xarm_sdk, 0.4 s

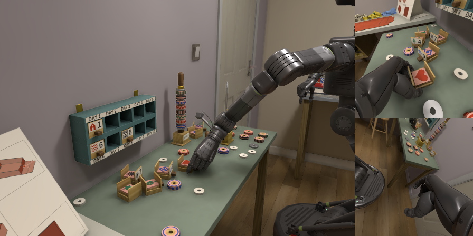R 300 -216 133, 0 -1 -100, 26 97 -1, 45, tips 15 6 124, 15 88 125, 6 44 74, -10 40 66, -21 39 59. L 272 746 15, 41 22 -88, 48 -88 0, 36, tips 16 -11 125, 15 -80 125, 7 -44 73, -10 -40 65, -22 -39 59. Base. Camera -422 1368 499, 75 -60 -29, -63 -78 -1
right.set_servo_cartesian([300.1, -215.5, 132.5, -179.7, 0.0, 164.9])
right.set_gripper_position(395)
right.move_thumb(15.2, 5.9, 124.4)
right.move_index(15.3, 87.6, 125.4)
right.move_middle(6.5, 43.6, 73.8)
right.move_ring(-9.8, 40.2, 65.9)
right.move_little(-21.2, 39.4, 59.3)
left.set_servo_cartesian([272.0, 745.9, 14.6, 179.9, -27.9, 29.0])
left.set_gripper_position(317)
left.move_thumb(15.6, -10.8, 124.5)
left.move_index(15.2, -79.8, 125.5)
left.move_middle(6.5, -43.5, 73.3)
left.move_ring(-10.0, -40.3, 65.4)
left.move_little(-21.6, -38.8, 59.0)
base.move(0.0, 0.0, 0.0)

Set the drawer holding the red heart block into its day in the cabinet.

right.set_servo_cartesian([300.3, -215.3, 132.5, -179.7, 0.0, 164.9])
right.set_gripper_position(397)
right.move_thumb(15.2, 6.0, 124.4)
right.move_index(15.4, 87.8, 125.4)
right.move_middle(6.5, 43.6, 73.9)
right.move_ring(-9.9, 40.3, 65.5)
right.move_little(-20.9, 39.4, 59.3)
left.set_servo_cartesian([272.8, 746.4, 33.0, 179.9, -27.9, 29.0])
left.set_gripper_position(177)
left.move_thumb(16.6, -36.4, 120.5)
left.move_index(17.8, -54.9, 121.2)
left.move_middle(6.5, -43.5, 68.1)
left.move_ring(-10.0, -40.2, 61.1)
left.move_little(-20.3, -39.9, 54.7)
